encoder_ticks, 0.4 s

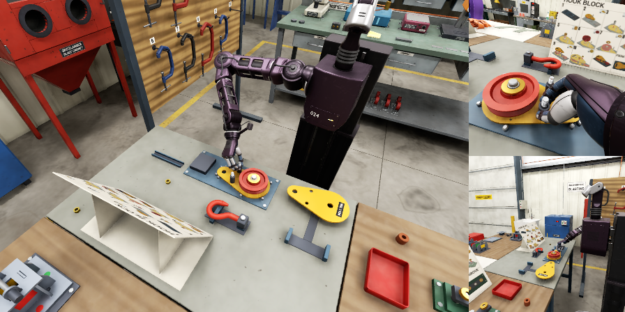R joints 54 87 -89 130 34 -20 83, 377 -210 52, 1 53 -85, 100 1 2, 16, tips 12 23 105, 19 50 105, 5 52 106, -9 36 47, -18 35 43. Torso joints 681. Base. Camera 951 142 787, -59 -39 -71, -57 82 2
2659,3039,1038,3525,2440,1818,2987,16,12,23,105,19,50,105,5,52,106,-9,36,47,-18,35,43,681,0,0,2048

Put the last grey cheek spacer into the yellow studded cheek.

2659,3039,1038,3525,2440,1818,2987,38,12,14,104,19,63,105,6,64,105,-9,35,50,-18,34,46,681,0,0,2048
